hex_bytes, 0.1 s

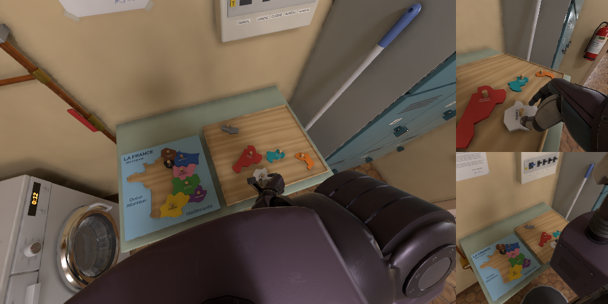R 140 611 202, -24 85 47, 89 0 46, 13, tips 13 21 105, 13 58 105, 5 37 63, -8 34 55, -18 33 50. Camera 1545, 0 89 45, 100 0 0

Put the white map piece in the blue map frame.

80681682A7FF7F4810D72800800800800800800800800800800800800800800800
